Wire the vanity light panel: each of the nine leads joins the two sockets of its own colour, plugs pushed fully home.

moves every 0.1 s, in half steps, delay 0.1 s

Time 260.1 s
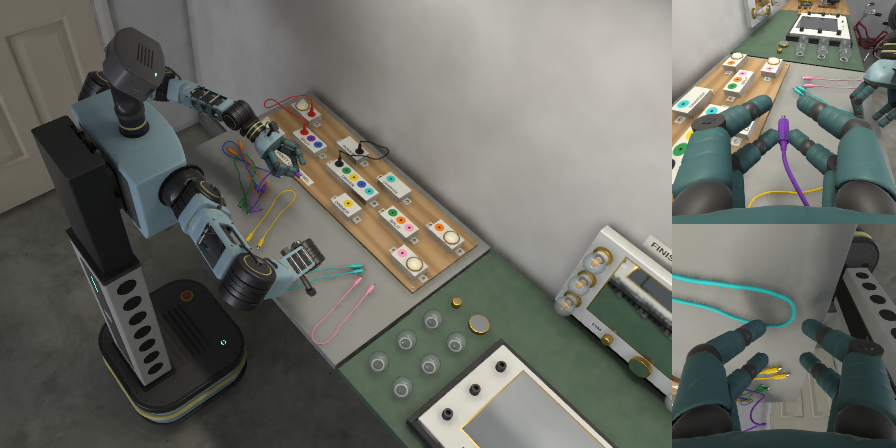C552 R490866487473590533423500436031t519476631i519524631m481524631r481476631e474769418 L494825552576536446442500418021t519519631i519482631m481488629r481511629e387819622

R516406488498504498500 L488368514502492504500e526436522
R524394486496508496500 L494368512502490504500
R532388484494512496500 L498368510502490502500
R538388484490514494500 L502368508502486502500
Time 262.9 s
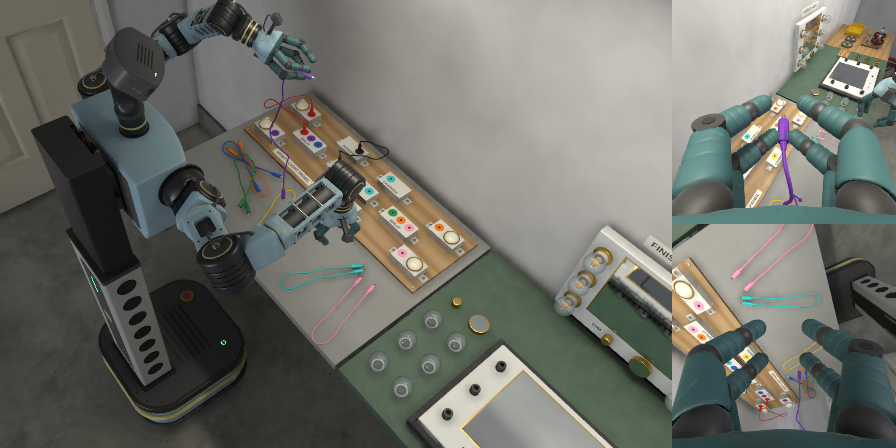C552 R520802476496599513404500472031t519476631i519524631m481524631r481476631e465755419 L498744556588539473470500405021t519519631i519482631m481488629r481511629e411769617

hold
hold
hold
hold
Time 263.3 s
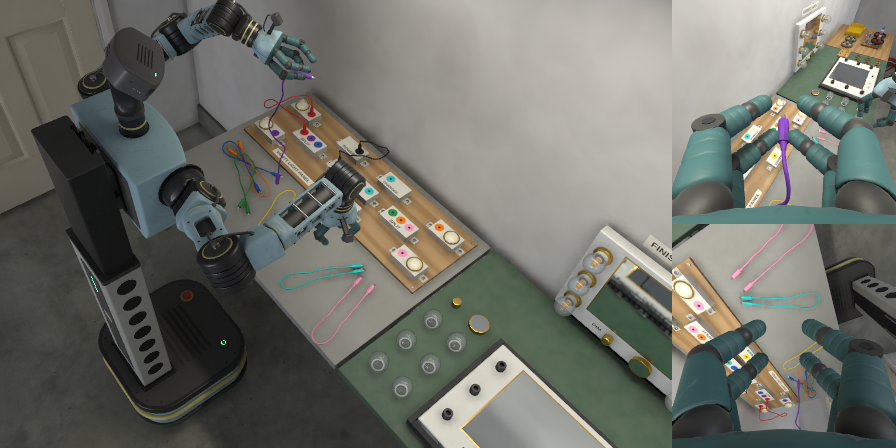C552 R520802476496599513404500472031t519476631i519524631m481524631r481476631e465755419 L498744556588539473470500405021t519519631i519482631m481488629r481511629e411769617

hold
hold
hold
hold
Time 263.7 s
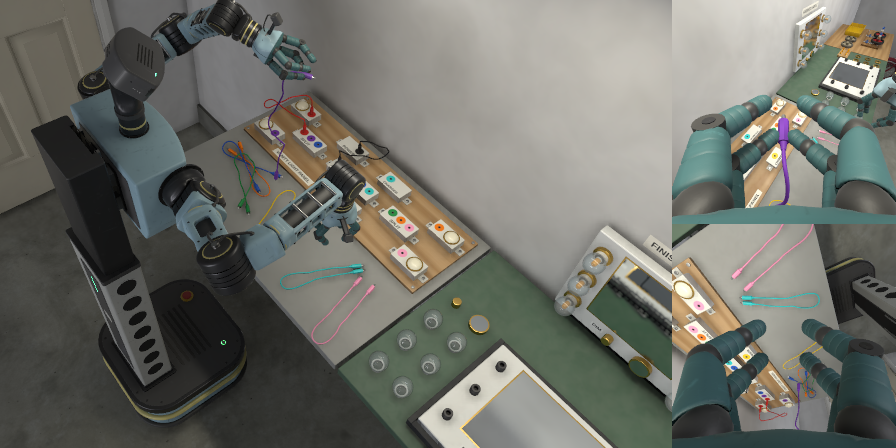C552 R520802476496599513404500472031t519476631i519524631m481524631r481476631e465755419 L498744556588539473470500405021t519519631i519482631m481488629r481511629e411769617

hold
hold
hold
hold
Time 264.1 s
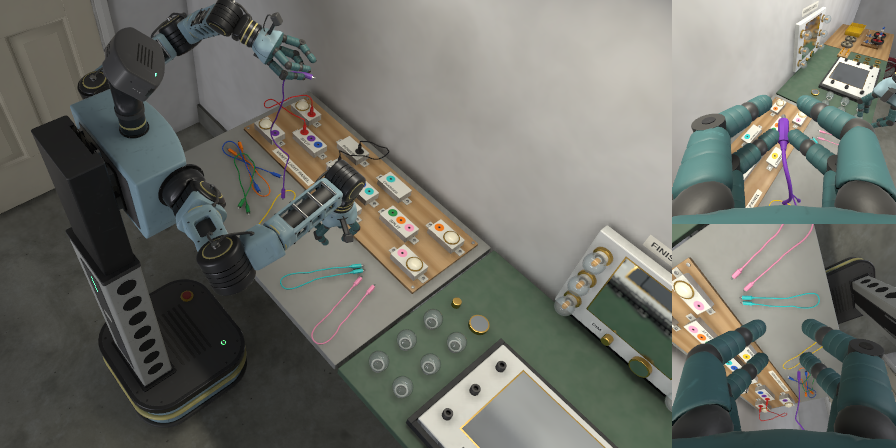C552 R520802476496599513404500472031t519476631i519524631m481524631r481476631e465755419 L498744556588539473470500405021t519519631i519482631m481488629r481511629e411769617

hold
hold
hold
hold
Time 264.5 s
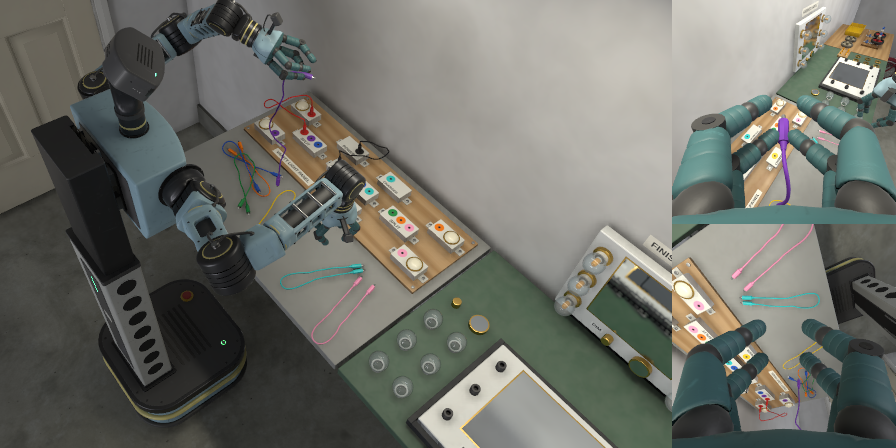C552 R520802476496599513404500472031t519476631i519524631m481524631r481476631e465755419 L498744556588539473470500405021t519519631i519482631m481488629r481511629e411769617

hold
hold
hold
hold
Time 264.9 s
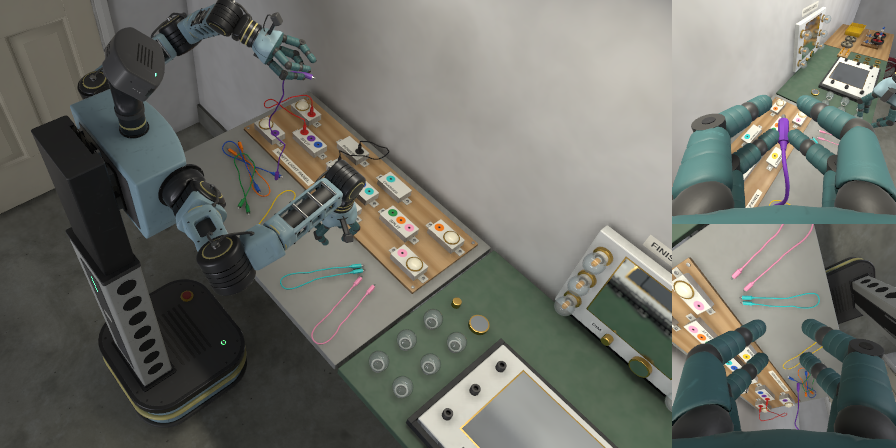C552 R520802476496599513404500472031t519476631i519524631m481524631r481476631e465755419 L498744556588539473470500405021t519519631i519482631m481488629r481511629e411769617

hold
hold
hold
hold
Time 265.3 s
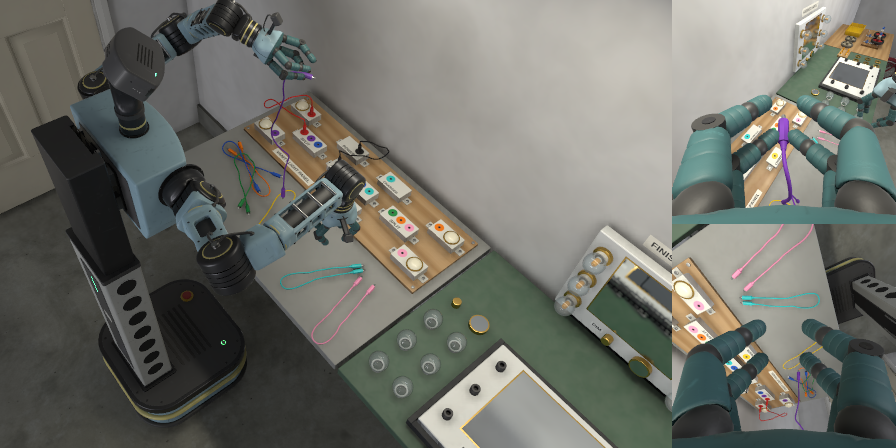C552 R520802476496599513404500472031t519476631i519524631m481524631r481476631e465755419 L498744556588539473470500405021t519519631i519482631m481488629r481511629e411769617

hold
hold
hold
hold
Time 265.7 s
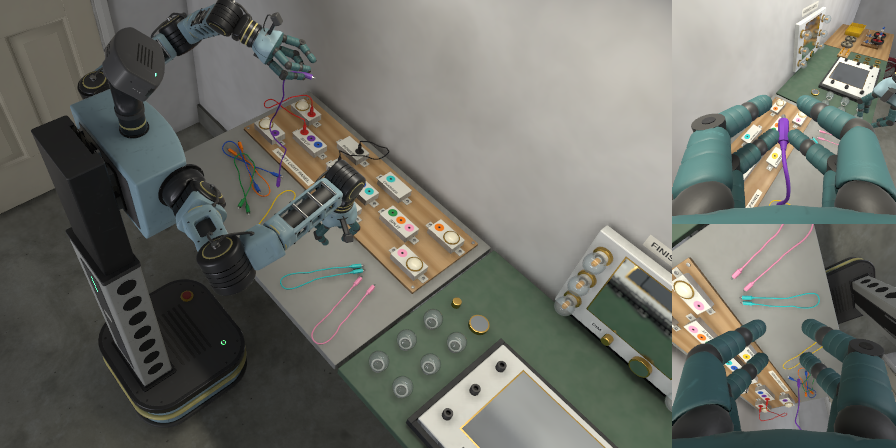C552 R520802476496599513404500472031t519476631i519524631m481524631r481476631e465755419 L498744556588539473470500405021t519519631i519482631m481488629r481511629e411769617

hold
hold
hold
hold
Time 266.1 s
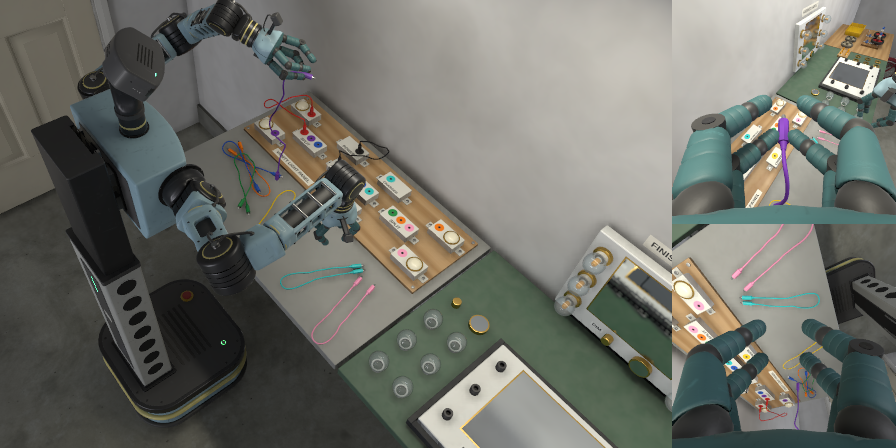C552 R520802476496599513404500472031t519476631i519524631m481524631r481476631e465755419 L498744556588539473470500405021t519519631i519482631m481488629r481511629e411769617

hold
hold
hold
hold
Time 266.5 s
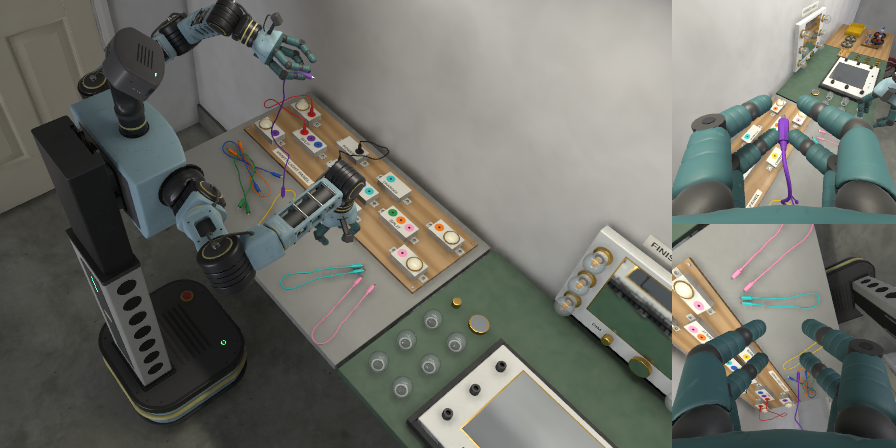C552 R520802476496599513404500472031t519476631i519524631m481524631r481476631e465755419 L498744556588539473470500405021t519519631i519482631m481488629r481511629e411769617

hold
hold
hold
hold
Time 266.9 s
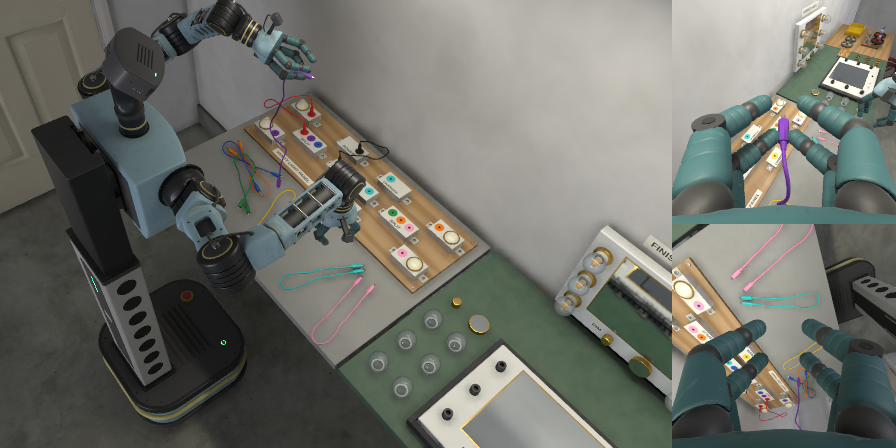C552 R520802476496599513404500472031t519476631i519524631m481524631r481476631e465755419 L498744556588539473470500405021t519519631i519482631m481488629r481511629e411769617

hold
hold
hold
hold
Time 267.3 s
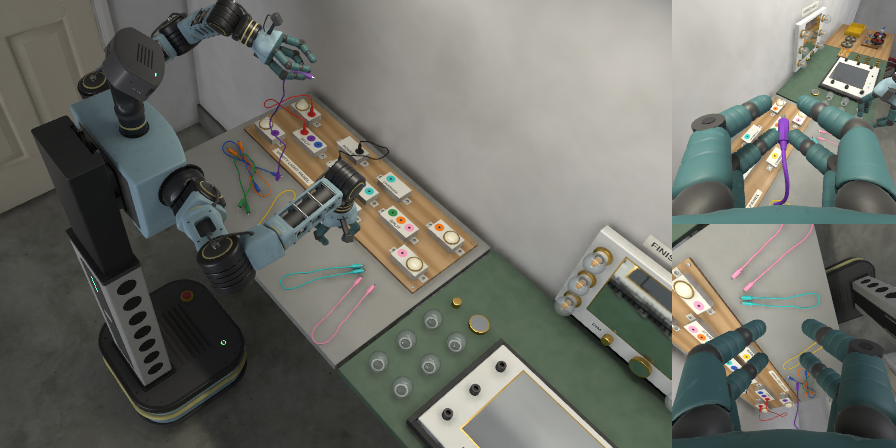C552 R520802476496599513404500472031t519476631i519524631m481524631r481476631e465755419 L498744556588539473470500405021t519519631i519482631m481488629r481511629e411769617

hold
L498498500
L504500494500496500500
L512500486500492502500
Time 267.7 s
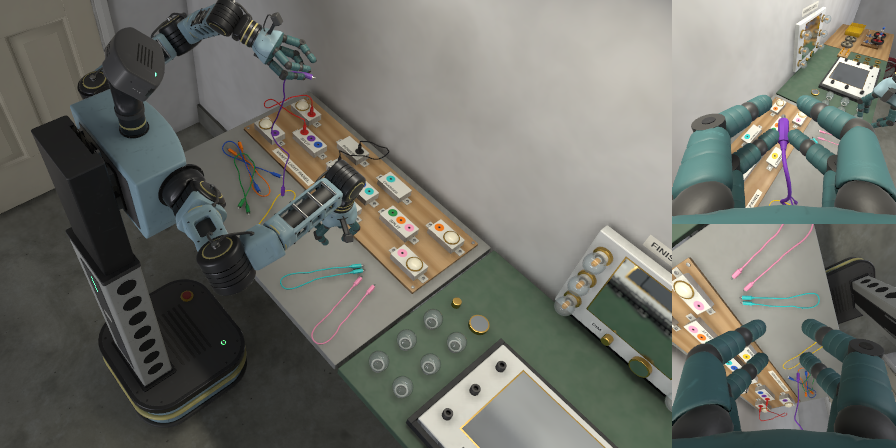C552 R520802476496599513404500472031t519476631i519524631m481524631r481476631e465755419 L498744556588539473470500405021t519519631i519482631m481488629r481511629e411769617

L528502470500486502500
L543504454500480504500
L563508437500474504500
L573514427502468506500
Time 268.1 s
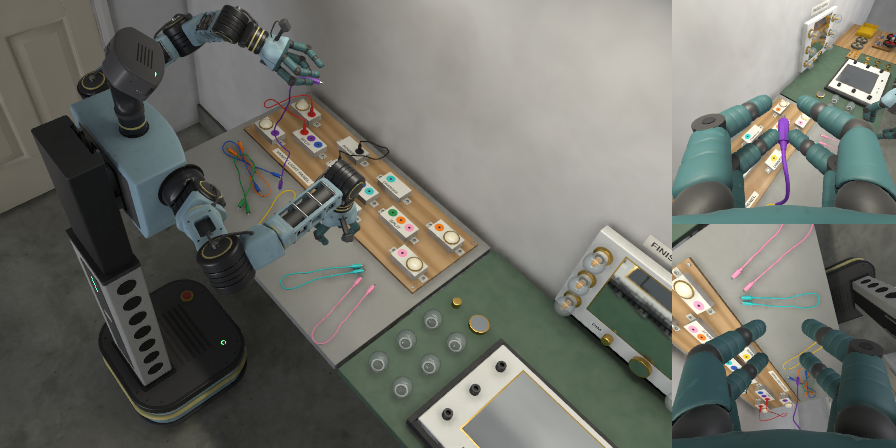C552 R520802476496599513404500472031t519476631i519524631m481524631r481476631e465755419 L504744550589541480479500402021t519519631i519482631m481488629r481511629e415766612

L571536431502468508500
L557564447502472512500e539486418
L530590480500482516500e522512464
L500604512500490518500e508532506
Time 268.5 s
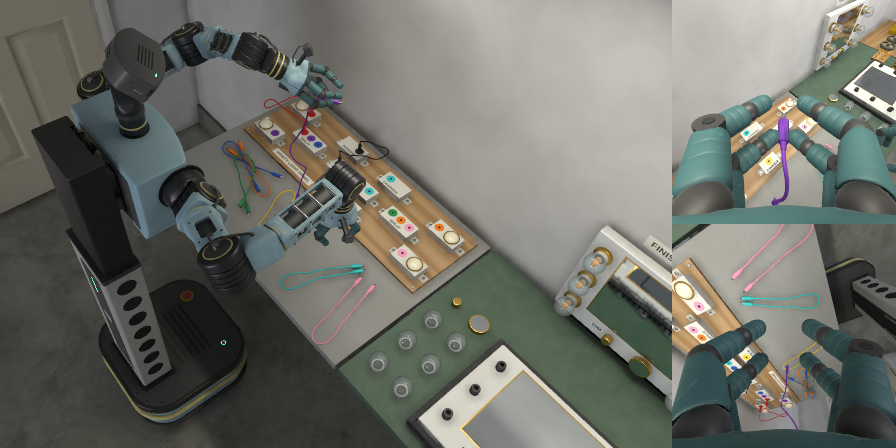C552 R520802476496599513404500472031t519476631i519524631m481524631r481476631e465756419 L517754539588548498497500400021t519519631i519482631m481488629r481511629e424761594

L472604542500496522500e492542542
L453594561500500524500
L439578573500500524500
L431568577500500524500
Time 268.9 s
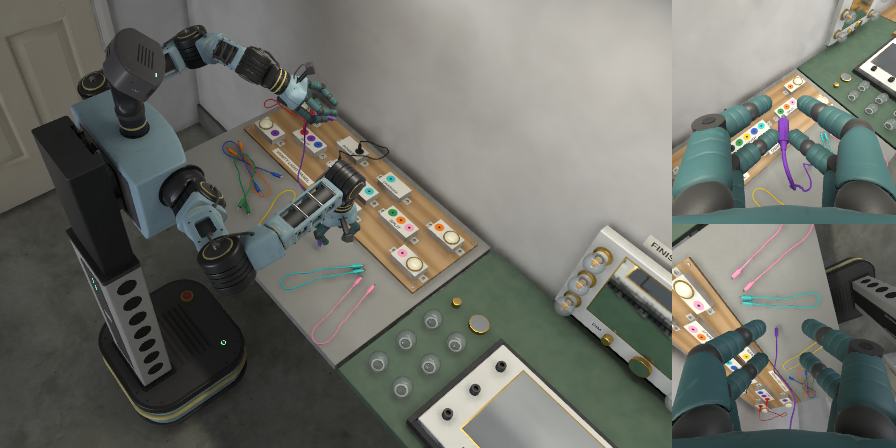C552 R520802476496599513404500472031t519476631i519524631m481524631r481476631e465756419 L512770547582557499499500400021t519519631i519482631m481488629r481511629e423767600

L427558583500500526500
L425554585500500526500e449530569
L423550589500500526500e441522567
L423550589502500526500
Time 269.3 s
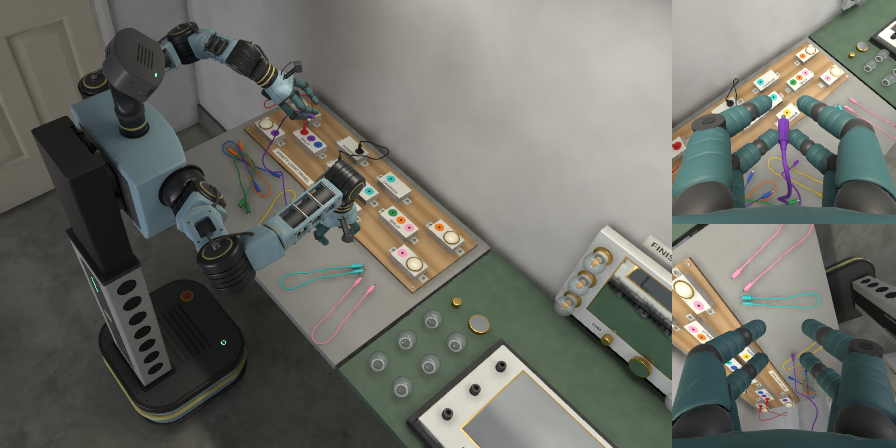C552 R520802476496599513404500472031t519476631i519524631m481524631r481476631e464755419 L500780561574568499499500400021t519519631i519482631m481488629r481511629e415774613

L427552591502500528500
L431554591500500528500
L437558593500500532500
L443560595500500534500
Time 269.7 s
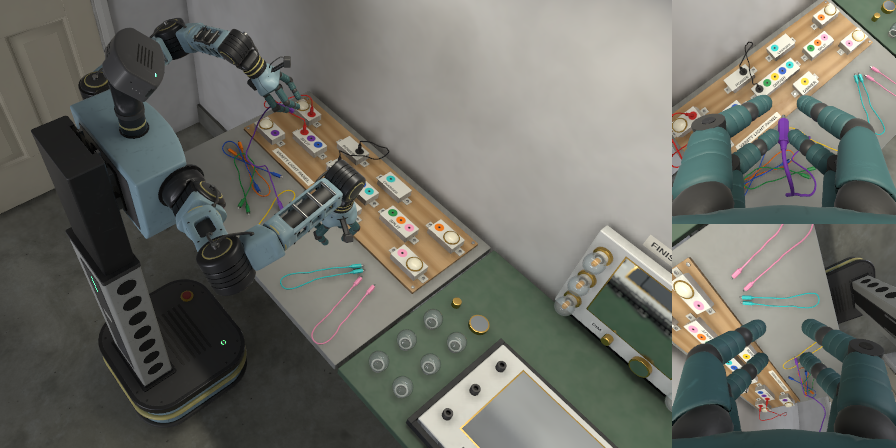C552 R520802476496599513404500472031t519476631i519524631m481524631r481476631e465756419 L487791578561580499499500400021t519519631i519482631m481488629r481511629e402780625

L451564599500500538500
L459568598500500540500
L467574598500500542500
L473576598503500544500
